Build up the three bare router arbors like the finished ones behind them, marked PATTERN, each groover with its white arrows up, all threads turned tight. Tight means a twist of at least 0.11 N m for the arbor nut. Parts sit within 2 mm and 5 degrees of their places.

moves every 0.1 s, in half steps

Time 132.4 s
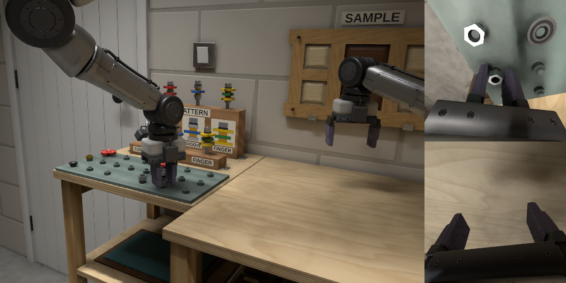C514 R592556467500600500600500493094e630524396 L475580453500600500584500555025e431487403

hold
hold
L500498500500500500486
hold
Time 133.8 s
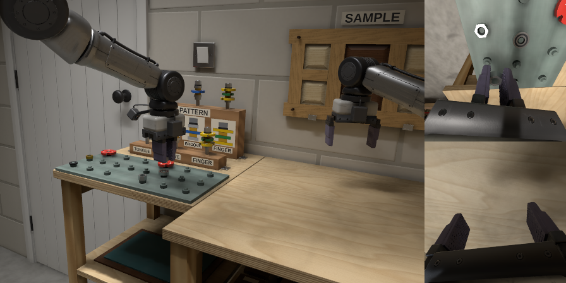C514 R592556467500600500600500493094e630524396 L475565460500600500564500577018e429483403

L502442582500466500500
L500452590500466500500e512530547
L502462594500466500500e521538555
L500468598500466500500
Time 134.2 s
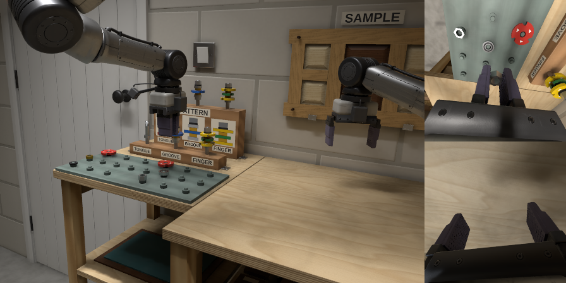C514 R592556467500600500600500493094e630524396 L475554479500600500542500591018e431489413

L500476598500466500500
L501482600500466500500
L503488602500466500500
L503490600500466500500
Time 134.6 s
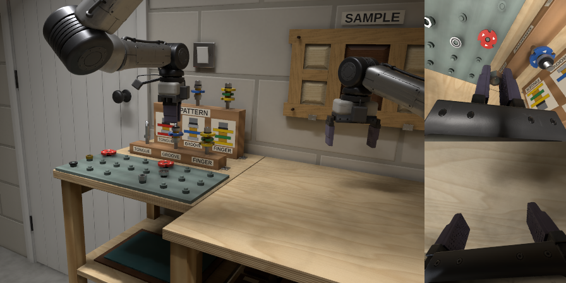C514 R592556467500600500600500493094e630524396 L475550501501600499517501599018e440499427

L500494592502466502500
L500498584502466502500
L501500562500466500500
L500500542500468500500
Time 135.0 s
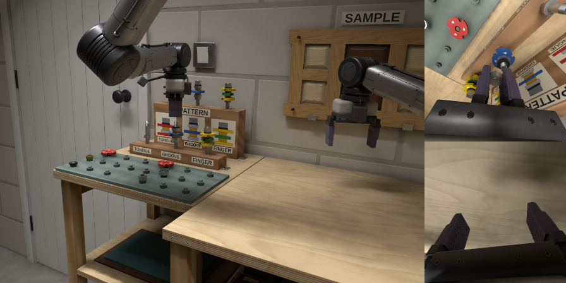C514 R592556467500600500600500493094e630524396 L475549519500600499491501600018e449504441

L499502522502480500500
hold
hold
hold
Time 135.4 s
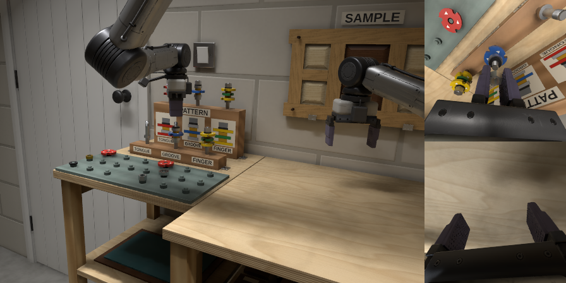C514 R592556467500600500600500493094e630524396 L475549522500600500482500598018e451505443

L500512500
L500524500
L502528498
L500522498
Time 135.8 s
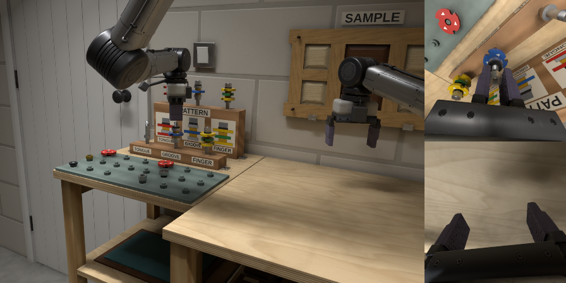C514 R592556467500600500600500493094e630524396 L475553521500600500482500598018e452506443

L500518500
L500514500
hold
hold
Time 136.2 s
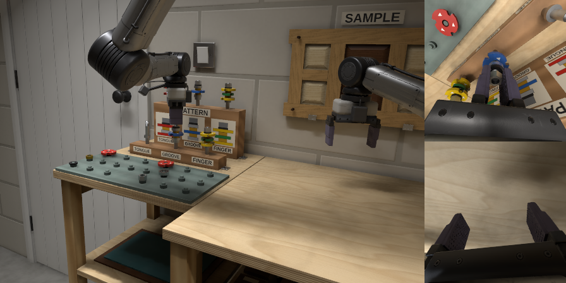C514 R592556467500600500600500493094e630524396 L475556521500600500482500598018e453507443

L500504500500544502500e476482509
L500504500500590502500
L500504500500608500500
L500504500500608500500
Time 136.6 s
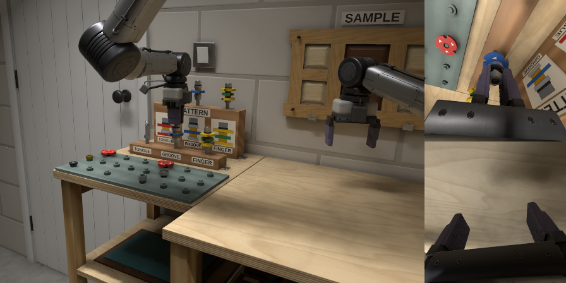C514 R592556467500600500600500493094e630524396 L475556521500600500534500594018e447501445

L500504500500610500500
L500504500500610500500
L500504500500610500500
L500504500500610500500
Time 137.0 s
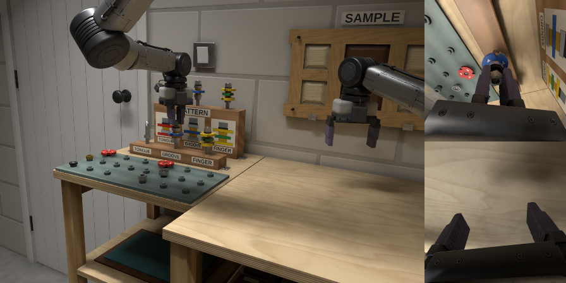C514 R592556467500600500600500493094e630524396 L475556522500600500592500540018e441495449

L500504498500608500500
L500504498500608500500
L500504498500610500500
L500504498500610500500
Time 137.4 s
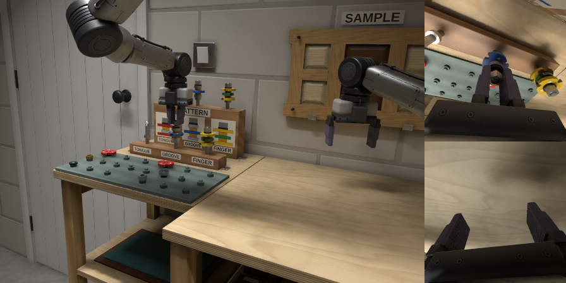C514 R592556467500600500600500493094e630524396 L475556521500600500592500461018e437489452

L500504498500610500500
L500504498500610500500
L500504498500608500500
L500504498500608500500
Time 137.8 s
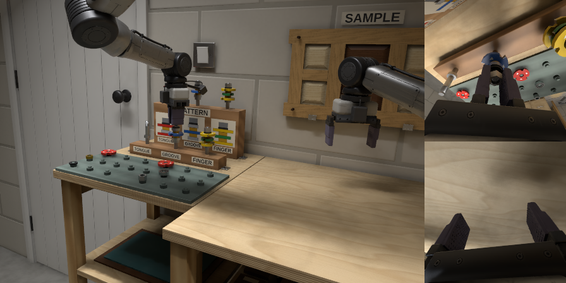C514 R592556467500600500600500493094e630524396 L475556521500600500535500406018e435484455

L500504498500610500500
L500504498500610500500
L500504500500610500500
L500504500500610500500
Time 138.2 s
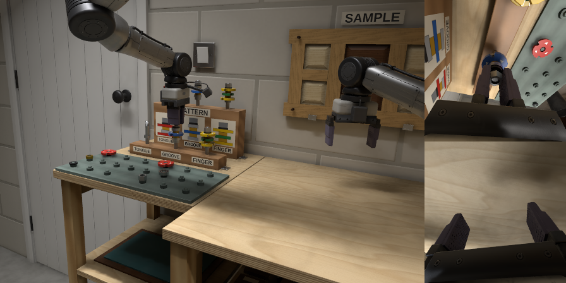C514 R592556467500600500600500493094e630524396 L475556521500600500456500410018e434480458

L500504500500608500500
L500504500500600500510
L500504500500564500500
L500504500500524500500
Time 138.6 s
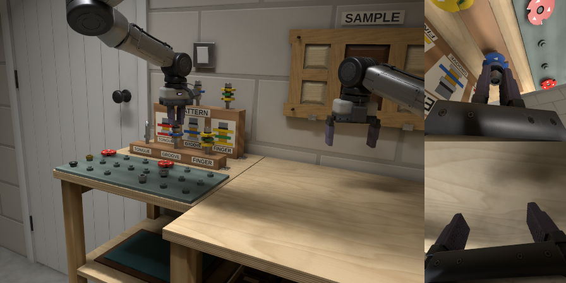C514 R592556467500600500600500493094e630524396 L475556521500600500410500457021e433478459

hold
hold
hold
L500498498500454500500
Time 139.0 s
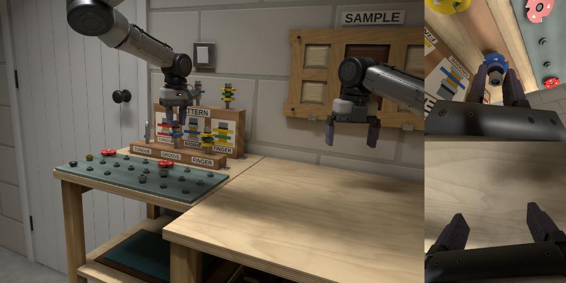C514 R592556467500600500600500493094e630524396 L475556522500600500411500455028e433478460

L500498500500408500500
L500500500500390500500
L500500500500388500500
L500498500500388500500
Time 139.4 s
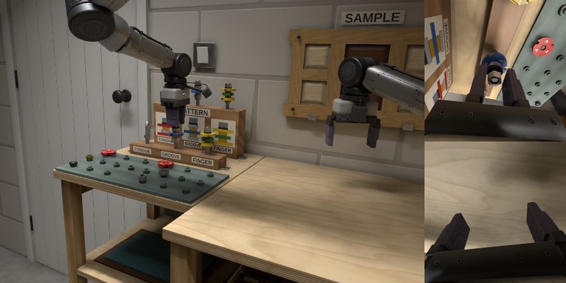C514 R592556467500600500600500493094e630524396 L475556521500600500472500404028e434481457

L502498500500388500500
L500500500500388500500
L500500500500390500500e506514492
L500500500500390500500
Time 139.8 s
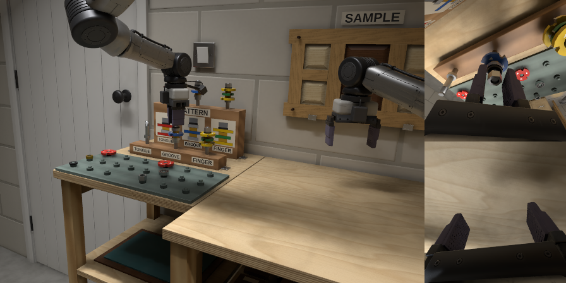C514 R592556467500600500600500493094e630524396 L475556521500600500543500410028e435484455

L500500502500390500500
L500502500500390500500
L500500500500388500500
L500500500500388500500
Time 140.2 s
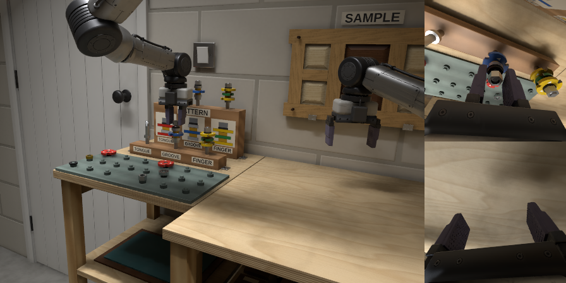C514 R592556467500600500600500493094e630524396 L475556521500600500598500482028e438489452

L500500500500388500500
L500500500500388500500
L500500500500388500500
L502500500500390500500
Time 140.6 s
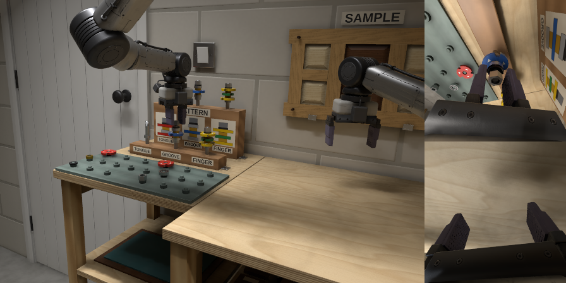C514 R592556467500600500600500493094e630524396 L475556521500600500579500561028e442495448

L500500500500390500500
L500500500500390500500
L500502500500396500500
L500502498500436500500
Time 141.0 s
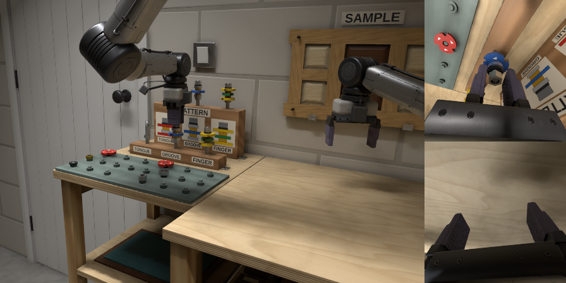C514 R592556467500600500600500493094e630524396 L475556521500600500520500598028e448503444

L500500500500478500500
hold
L500500500500500500483
hold
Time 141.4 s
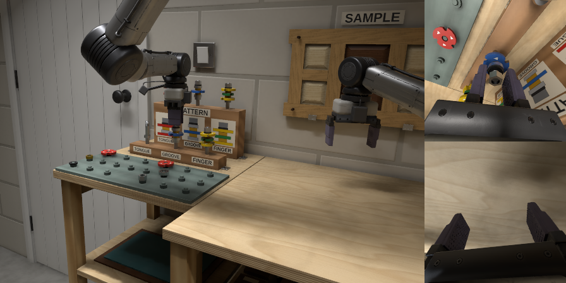C514 R592556467500600500600500493094e630524396 L475556521500600500510500600028e449504444

L500500500
hold
hold
hold
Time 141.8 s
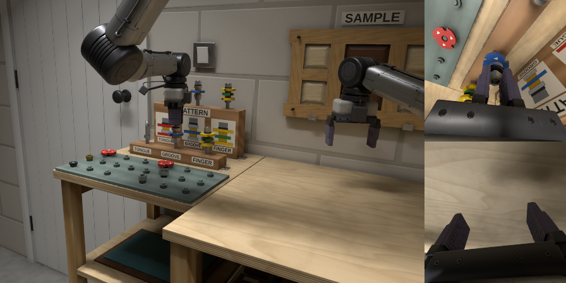C514 R592556467500600500600500493094e630524396 L475556521500600500510500600018e449504444

L500500500500508502500
L500500500500546502490
L500500500500588500500
L500500500500608500500e465460520
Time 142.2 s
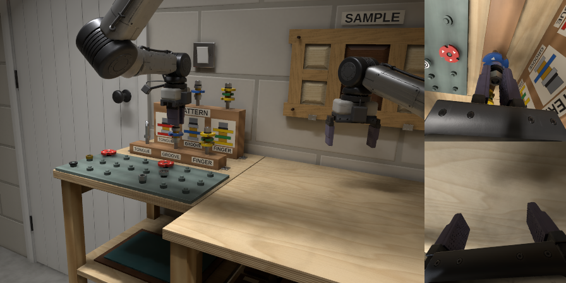C514 R592556467500600500600500493094e630524396 L475556522500600500543500590018e446501445

L500500500500610500500
L500500500500610500500
L500500500500612502500
L500500500500612500500
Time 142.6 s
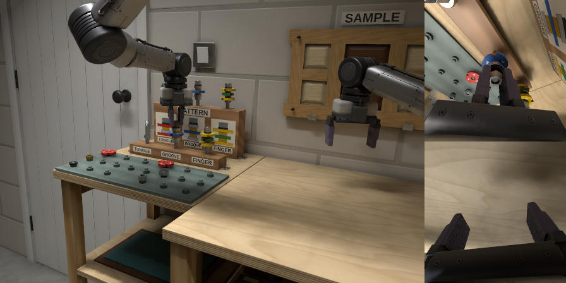C514 R592556467500600500600500493094e630524396 L475556522500600500598500519018e440493450

L500500500500610500500
L500500500500612500500
L500500500500612500500
L500500500500612500500
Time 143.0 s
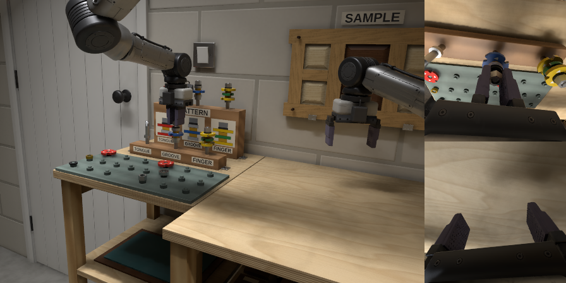C514 R592556467500600500600500493094e630524396 L475556522500600500586500448018e437487453

L500500500500612500500
L500500500500610500500
L500500500500610500500
L500500500500612500500
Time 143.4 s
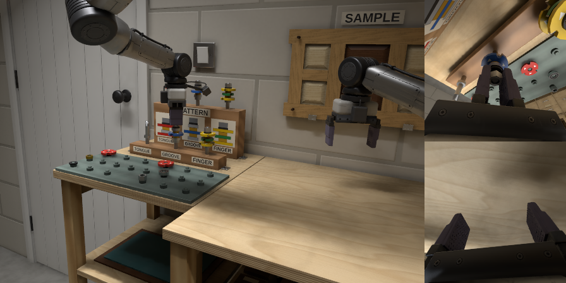C514 R592556467500600500600500493094e630524396 L475556521500600500519500402018e435483456

L500500500500612500500
L500500500500612500500
L500500500500612500500
L500500500500610500500
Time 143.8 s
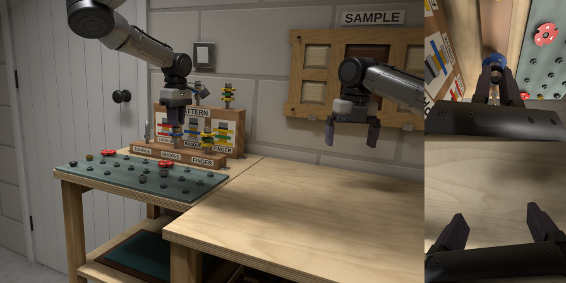C514 R592556467500600500600500493094e630524396 L475556521500600500431500427018e434479458

L500500500500604500510
L500500500500564500500
L500500500500524500500
hold
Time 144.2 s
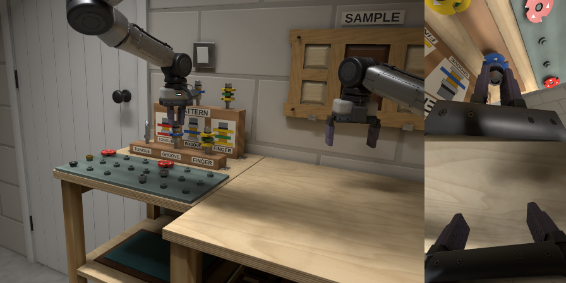C514 R592556467500600500600500493094e630524396 L475556521500600500409500459025e433477460

hold
hold
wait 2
L500500500500452500500
L500500500500406500500
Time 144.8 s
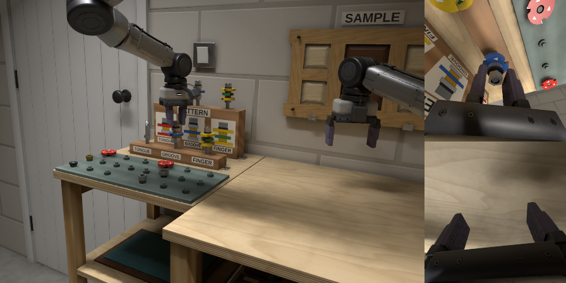C514 R592556467500600500600500493094e630524396 L475556522500600500415500447028e433478459

L500500498500390500500
L500500500500390500500
L500500500500388500500
L500502500500388500500
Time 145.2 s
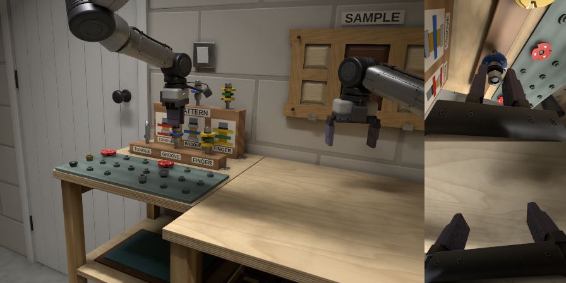C514 R592556467500600500600500493094e630524396 L475556521500600500472500404028e434481457

L500500500500390500500
L500500500500390500500
L500500500500388500500
L500500500500388500500e508516490
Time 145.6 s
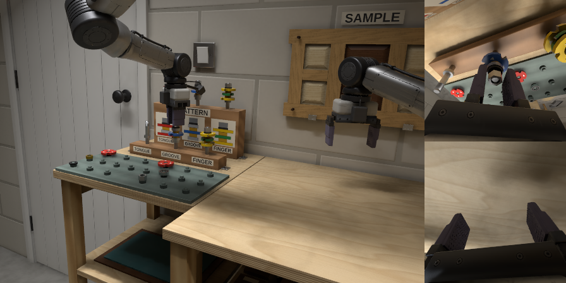C514 R592556467500600500600500493094e630524396 L475556521500600500561500421028e436486454

L500500500500388500500
L500500500500390500500
L502500500500390500500
L500500500500388500500
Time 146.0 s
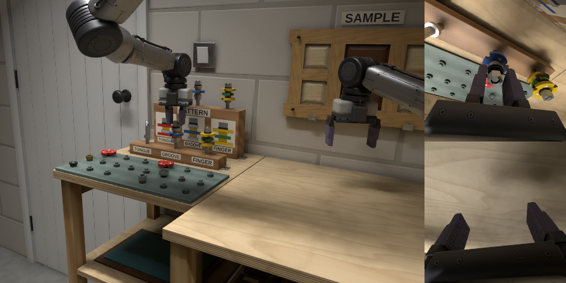C514 R592556467500600500600500493094e630524396 L475556521500600500600500492028e438490451

L500500500500388500500
L500500500500390500500
L502500500500390500500
L500502500500388500500
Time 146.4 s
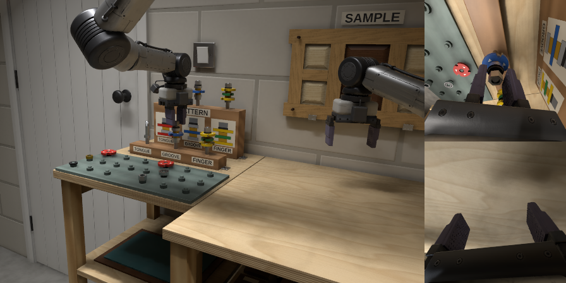C514 R592556467500600500600500493094e630524396 L475556521500600500579500561028e443497447

L500502500500388500500
L500500500500398500500
L500500500500436500500
hold
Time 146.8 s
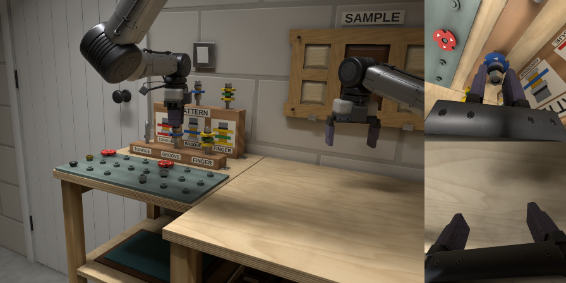C514 R592556467500600500600500493094e630524396 L475556521501600500511500599028e449503444

hold
L500500500498500500483
hold
hold
